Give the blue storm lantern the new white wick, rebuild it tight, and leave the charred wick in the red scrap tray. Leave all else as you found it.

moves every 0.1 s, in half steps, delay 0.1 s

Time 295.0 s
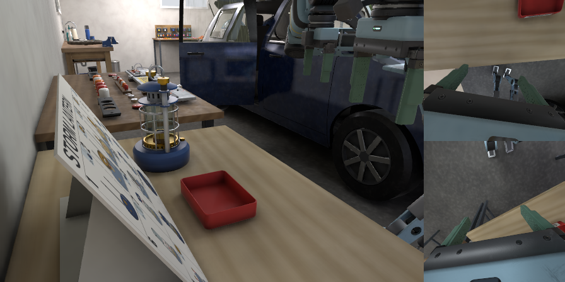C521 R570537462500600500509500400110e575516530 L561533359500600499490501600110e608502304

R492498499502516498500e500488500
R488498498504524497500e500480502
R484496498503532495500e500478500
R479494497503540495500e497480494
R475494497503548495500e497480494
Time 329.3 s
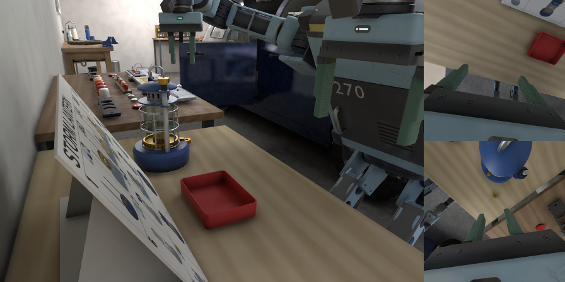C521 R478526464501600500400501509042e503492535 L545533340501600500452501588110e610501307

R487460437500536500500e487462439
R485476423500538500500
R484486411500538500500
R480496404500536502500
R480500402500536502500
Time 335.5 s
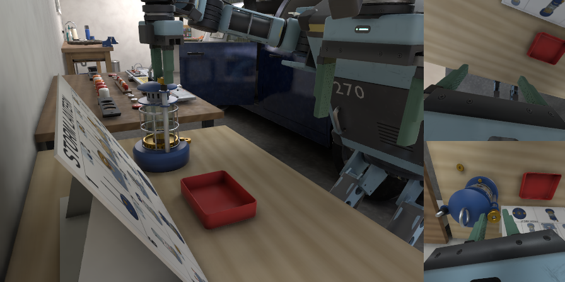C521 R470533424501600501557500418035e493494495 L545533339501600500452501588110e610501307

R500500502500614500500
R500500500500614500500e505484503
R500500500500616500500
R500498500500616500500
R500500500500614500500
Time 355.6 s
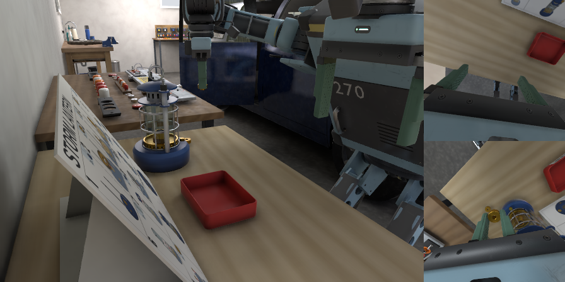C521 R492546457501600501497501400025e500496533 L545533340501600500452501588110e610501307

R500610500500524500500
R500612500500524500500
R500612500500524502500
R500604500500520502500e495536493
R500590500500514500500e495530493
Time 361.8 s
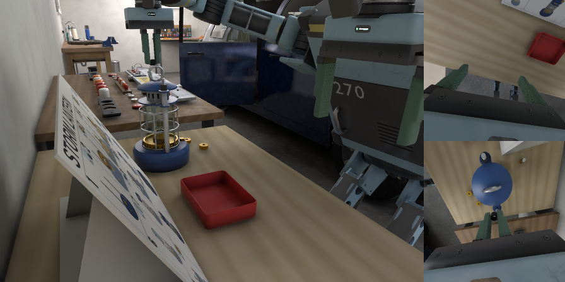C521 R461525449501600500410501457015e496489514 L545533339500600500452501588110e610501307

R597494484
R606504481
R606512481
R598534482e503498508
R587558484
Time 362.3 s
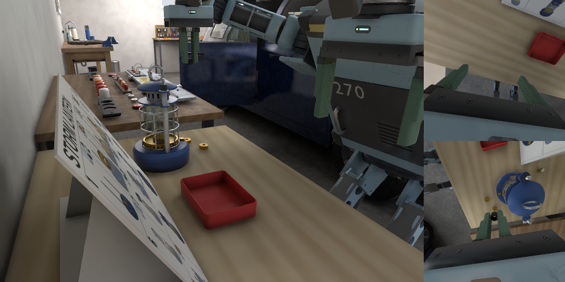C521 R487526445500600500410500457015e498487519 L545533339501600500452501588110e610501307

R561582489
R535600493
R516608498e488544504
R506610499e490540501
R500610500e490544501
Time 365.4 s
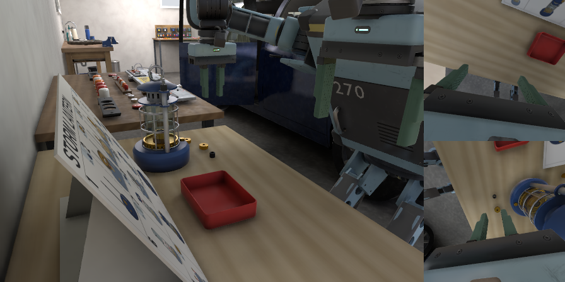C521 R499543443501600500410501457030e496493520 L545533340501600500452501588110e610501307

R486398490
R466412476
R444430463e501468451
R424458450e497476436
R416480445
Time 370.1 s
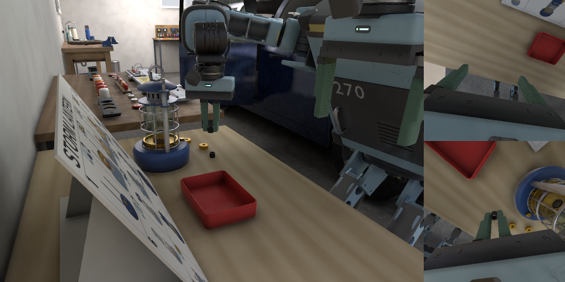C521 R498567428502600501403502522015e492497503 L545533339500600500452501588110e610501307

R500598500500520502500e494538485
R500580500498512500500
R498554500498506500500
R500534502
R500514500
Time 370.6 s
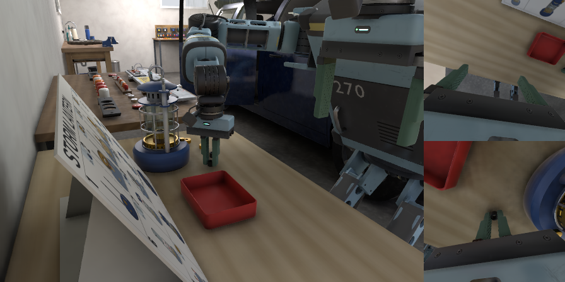C521 R497588428501600500407501536015e491508500 L545533340501600500452501588110e610501307

hold
hold
hold
R500504500500500500515
R500500500
hold
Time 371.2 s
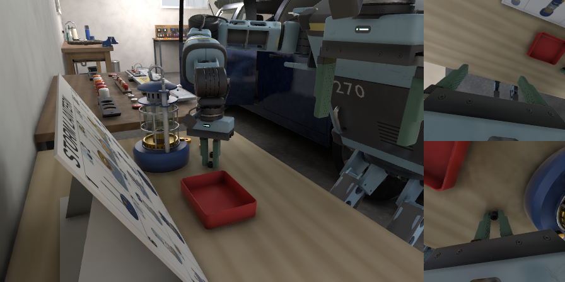C521 R497589428501600500407501536026e491508500 L545533340501600500452501588110e610501307

R500494500
R500480500
R500458500500500500494
R500428500500508500500
R500404500500518500500
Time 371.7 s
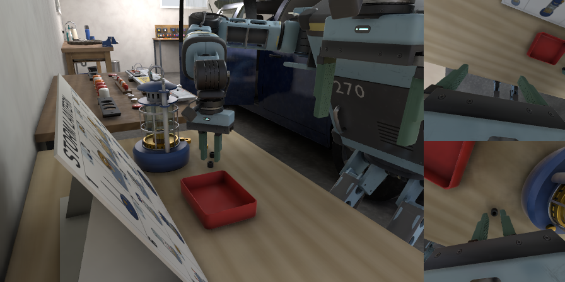C521 R497582428501600500407501536024e491506501 L545533339501600500452501588110e610501307

R500394500500524500500e510446511
R500392500500524500500e512444511
R502392500502522500500e513446506
R500392500502522500500e515446504
R502394500500524498500e517448504
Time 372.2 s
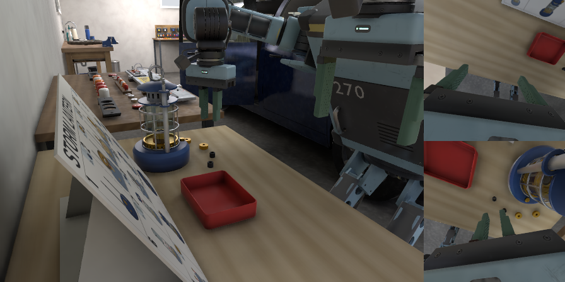C521 R498554428501600500416500554024e493493504 L545533340500600500452501588110e610501307

R498392498500524498500
R494394501500524500500
R484396504500526500500
R461410511502528500500
R434428519502530500500
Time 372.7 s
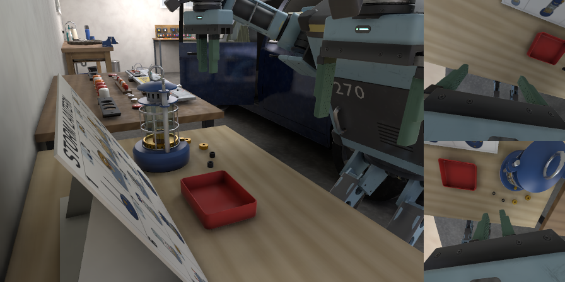C521 R495526429501600500431501572024e498480505 L545533339500600500452501588110e610501307

R413458524500528500500
R401480528500526502500
R401496530502524502500e497504496
R409502527500520500500e497504490
R434512517500516502500
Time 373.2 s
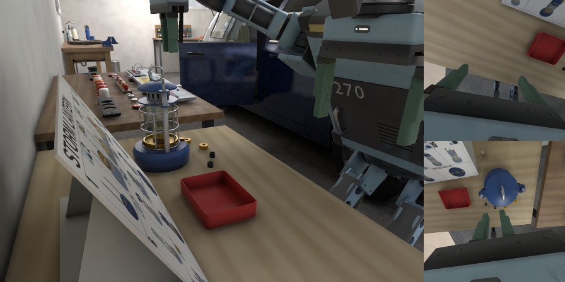C521 R471517435502600500451501587024e499478505 L545533340500600500452501588110e610501307

R463522509500512502500
R484516504500506502500
hold
hold
hold
hold
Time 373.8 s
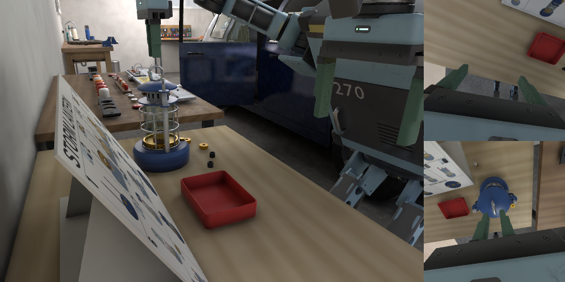C521 R464520437501600500457500590024e498480504 L545533339500600500452501588110e610501307

R500514498
R500532498
R500546500
R500550500
R500544500
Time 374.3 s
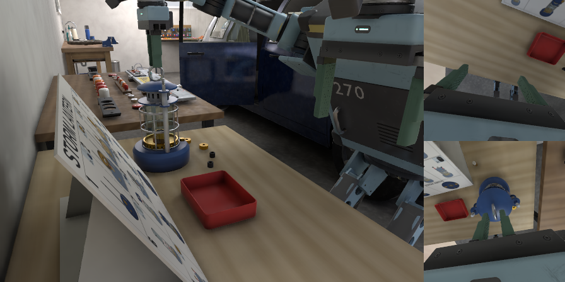C521 R464528437501600500457500590024e497483505 L545533339500600500452501588110e610502307

R500530500
R500514500
hold
hold
R500500500500500500476
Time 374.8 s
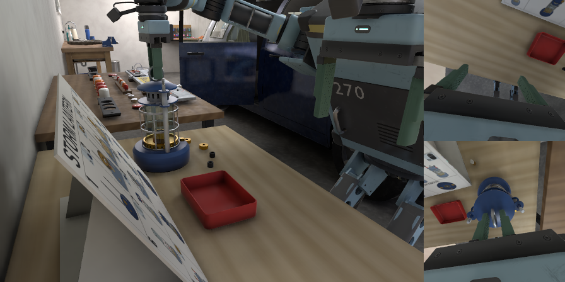C521 R464533437501600500457500590024e496486506 L545533339500600500452501588110e610502307

hold
hold
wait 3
R500496500
R502490500
R502476500
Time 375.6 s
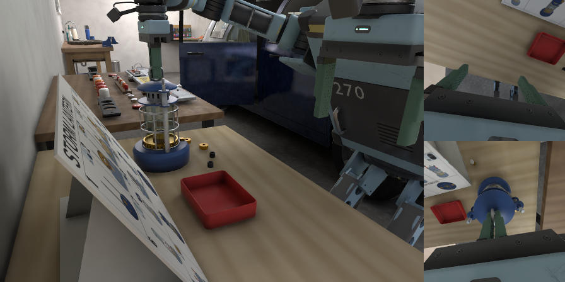C521 R464533437501600500457500590005e496486506 L545533339501600500452501588110e610502307

R500464500
R500452500
R504446501
R521452507500496500500
R543468516500492500500e512480527
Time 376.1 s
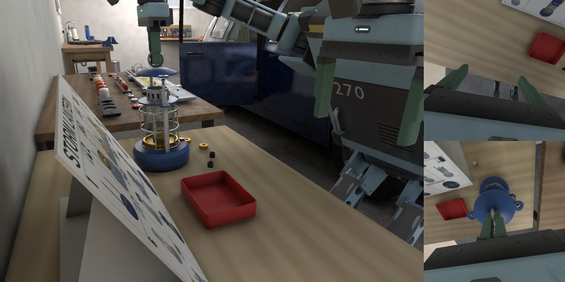C521 R464523437501600500457500590005e497482505 L545533339501600500452501588110e610502307

R569484529500492500500e515484550
R590494536500490498500e515494563
R600498538500490498500e515500563
R603500540500490498500e518498560
R602508538500488498500
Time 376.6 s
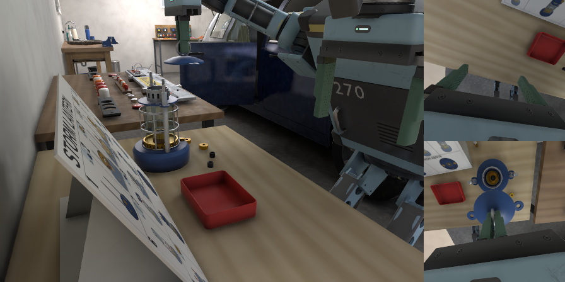C521 R483518445500600500450500587005e501479518 L545533340500600500452501588110e610501307

R600520538500486498500
R592538536502486498500e504528542
R583558531502486498500e497538535
R564580523500486498500e495540525
R543596518500486498500e493544521
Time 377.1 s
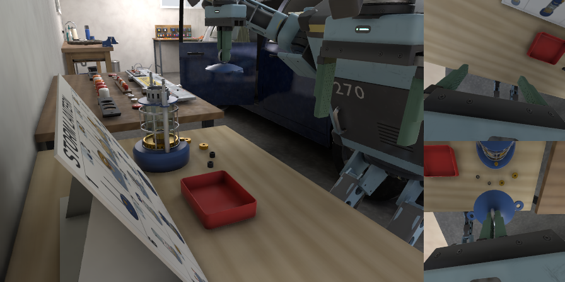C521 R508526455501600500440500580005e503484530 L545533340500600500452501588110e610501307

R524604511500488498500e490546514
R511608505500488500500e488542504
R504608501500488500500
R502608500500488500500
R500608500500490500500
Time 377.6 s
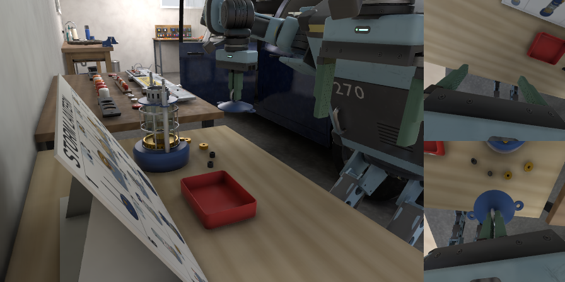C521 R515554457501600500431501572005e501495532 L545533339501600500452501588110e610502307

R498606500500490500500e487544492
R500594500500492500500e488536489
R500576500498494502500e493532491 Le496504501
R500552502
R500530502500500500500
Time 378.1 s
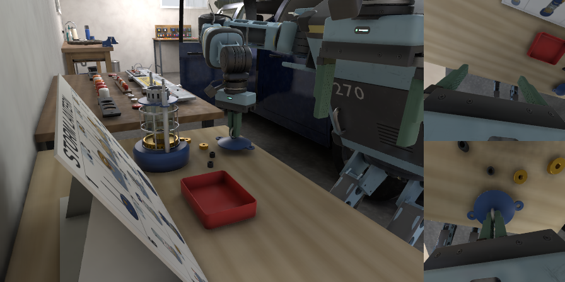C521 R515580457501600500425501566005e497507530 L545533339501600500452501588110e610502307

R500514500
hold
hold
R500504500500500500519
R500500500
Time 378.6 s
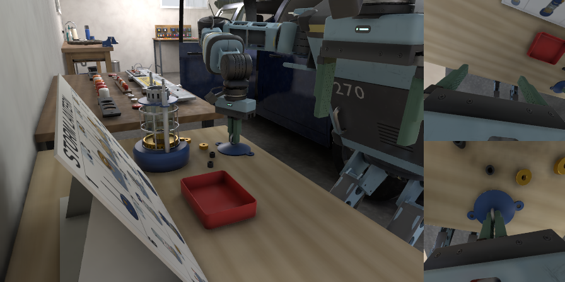C521 R515583457501600500425501566005e497509529 L545533340500600500452501588110e610502307

hold
R500496500
R500486500
R500474500
R500454498
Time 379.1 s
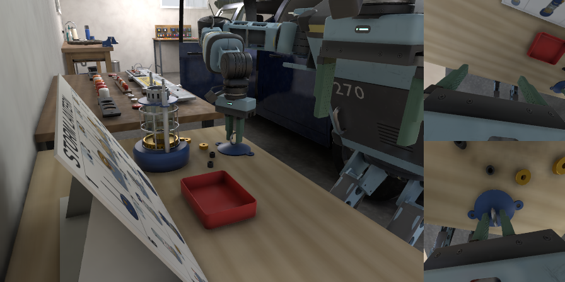C521 R515582457501600500425501566024e497508530 L545533339501600500452501588110e610502307

R500438500500500500540
R500416500500496500540e511458507
R500402500500492498540e513450508 Le502496500
R500394498500490498530
R498392498500488500500
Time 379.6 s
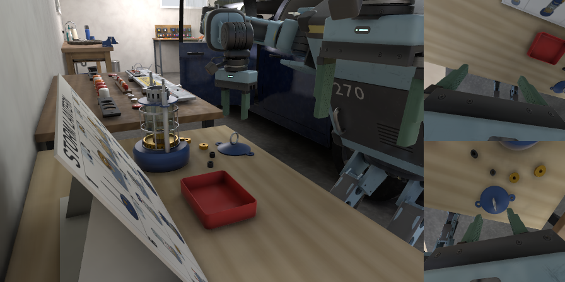C521 R515561457501600500423501563061e500500532 L545533339500600500452501588110e610502307

R494396499502488500500
R485396494502488500500
R468402486500486500500e506460485
R451412479500486500500e503462477
R432432473500486500500e496474468
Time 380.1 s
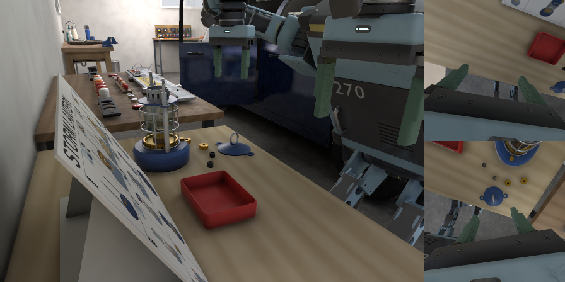C521 R510533455501600500415501553070e502489532 L545533340500600500452501588110e610501307

R415452467500486500500e488486459
R404474463500486500500e484496456
R402490461500488500500e483498448
R400498462500488502500
R400500462500488502500
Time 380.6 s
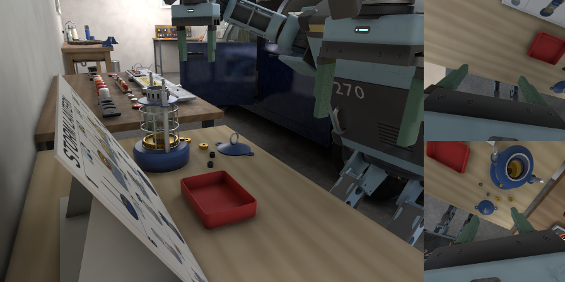C521 R486524446502600500410502543070e499485521 L545533339501600500452501588110e610501307

R404504463500490502500
R412506466500492502500
R436514475500492502500
R464522487500494502500
R485518496
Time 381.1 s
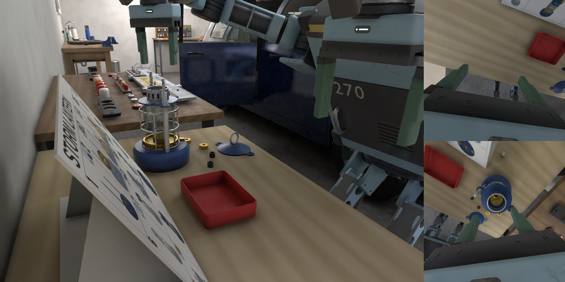C521 R465525437502600500406502534070e495487506 L545533339501600500452501588110e610501307

R494508499
hold
hold
R500520500
R500540502
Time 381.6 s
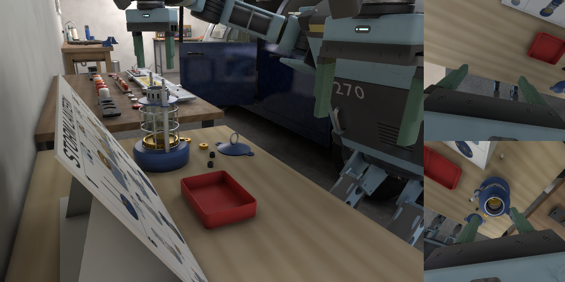C521 R464527437501600500406501534070e495488505 L545533339500600500452501588110e610501307

R500560502e495518511
R500568500
R500556500
R500536500
R500516500
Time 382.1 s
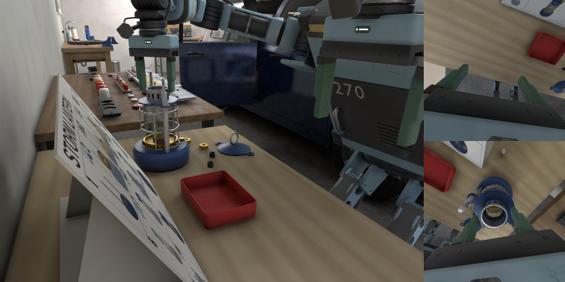C521 R464542437501600500406501534070e494493507 L545533339501600500452501588110e610501307

hold
R500500500
R500500500500500500460
R500500500500500500460
R500500500500500500460
R500500500500500500490
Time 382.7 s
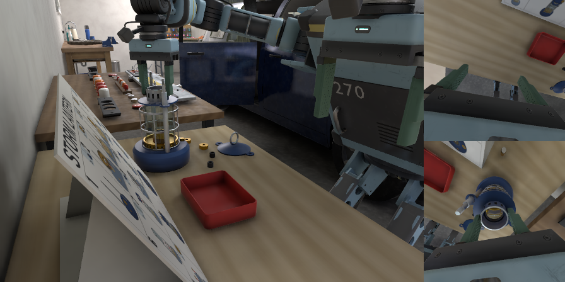C521 R464543437501600500406501534056e493494507 L545533339501600500452501588110e610501307

R500500500500500500490
R500500500500500500490
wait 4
R500480500
R500454500
R500424500500504500500
R497406505500508500500
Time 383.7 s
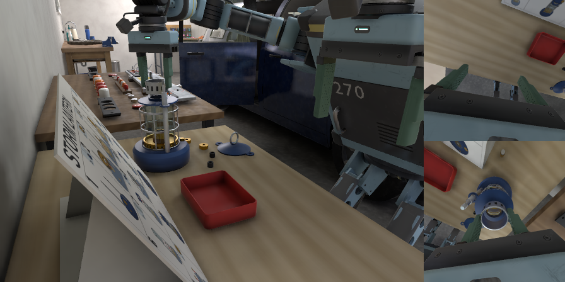C521 R464537437501600500406501534055e494492507 L545533340501600500452501588110e610501307

R475412526500512500500
R452434549500514500500
R434466566500512500500
R426488575500512500500
R422502580502512500500e499502508
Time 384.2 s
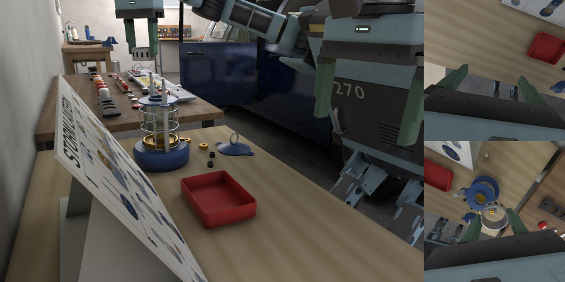C521 R453520448502600500410502544055e496486507 L545533340500600500452501588110e610501307

R424508575502512502500e501500504
R436536561502512502500
R452568547500512502500
R473596526500512502500
R491606509500510502500
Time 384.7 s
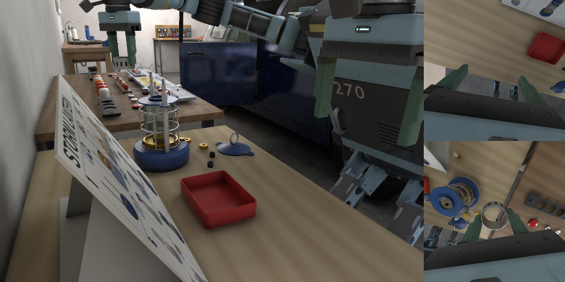C521 R436530464501600500416501554055e495490509 L545533339500600500452501588110e610501307

R500610500500510500500
R502608498500510500500
R500610500500512500500
R500610500500512500500
R500610500500510500500
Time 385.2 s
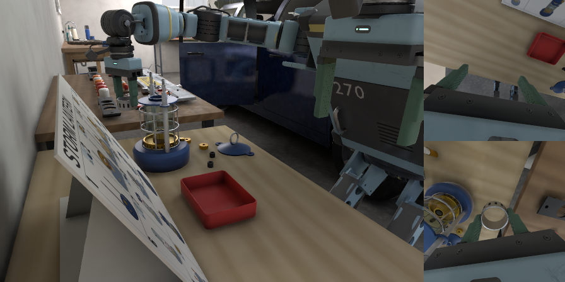C521 R436559465501600501422501562055e493503515 L545533339500600500452501588110e610501307

R500606500500510500500e498540498
R500594500e497530492
R500578498498504502500e497530494
R500554500
R500530500
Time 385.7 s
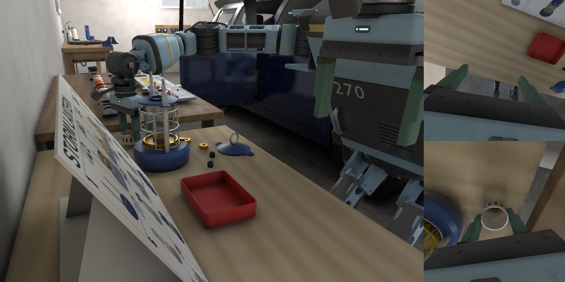C521 R436584464501600500426501567055e492513514 L545533339500600500452501588110e610501307

R500512500500500500500
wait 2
R500504500500500500515
R500500500
hold
R500496500
R500476500
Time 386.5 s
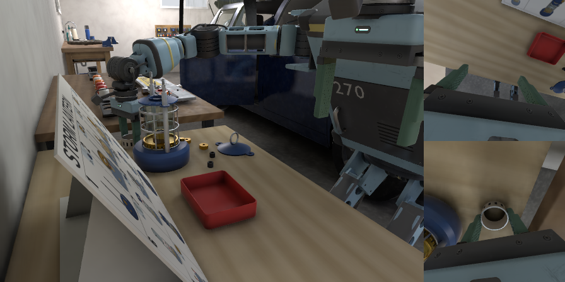C521 R436586465501600500426501567055e492515514 L545533339501600500452501588110e610501307

R500448500500502500505
R500418498500506500500
R502398500502510500500
R500388500500512500500
R500386500500512500500
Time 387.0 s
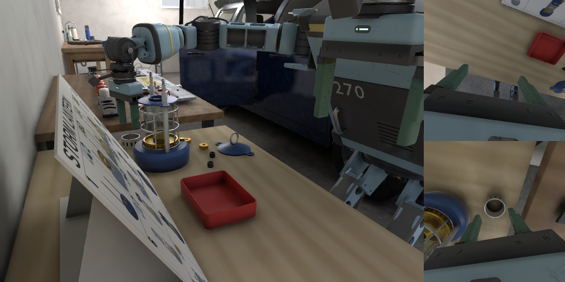C521 R436570464501600500429500570060e493508515 L545533339500600500452501588110e610501307

R500386500500514500500
R502386498500514500500e506446487
R509388493500514498500
R518392481502514500500
R537410461502516500500
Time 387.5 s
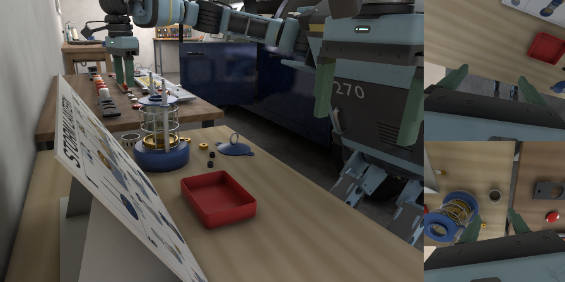C521 R437540464501600500438501579060e494495513 L545533340501600500452501588110e610501307

R556432442500516500500
R571462430500516500500
R578482422500514500500
R578496422500512498500e503484479
R573502427500512498500e503486477
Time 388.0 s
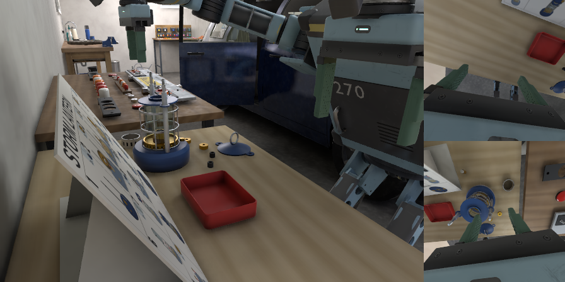C521 R452524449500600500450500587060e496487509 L545533340501600500452501588110e610501307

R553512448500510500500e499494482
R530520470500508500500
R512518488
hold
hold
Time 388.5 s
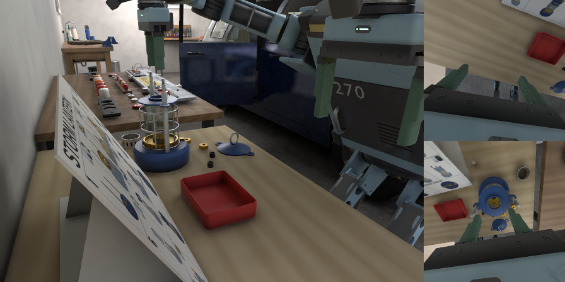C521 R464527437501600501457499590060e496486505 L545533340501600500452501588110e610501307

hold
R498522500
R498548500
R498572502
R498582500
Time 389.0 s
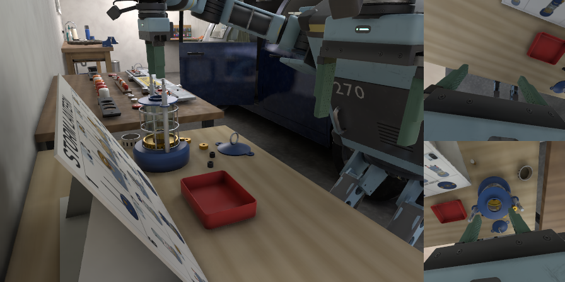C521 R464533437501600501457500590060e495488506 L545533339500600500452501588110e610501307

R498568500
R500542500
R500518500
R500506500
hold
